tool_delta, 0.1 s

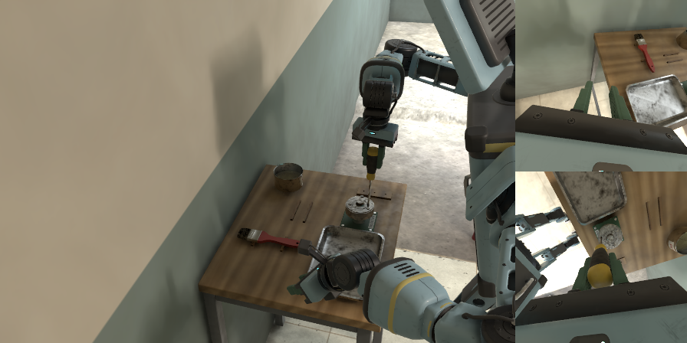R 265 821 1184, 0 100 0, -88 0 48, 29. L 35 874 798, -51 71 49, 69 -1 72, 31. Base. Camera 1053, -4 57 82, 100 7 0

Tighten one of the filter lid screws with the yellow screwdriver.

R500503500500500441472 L500500500 B500500500
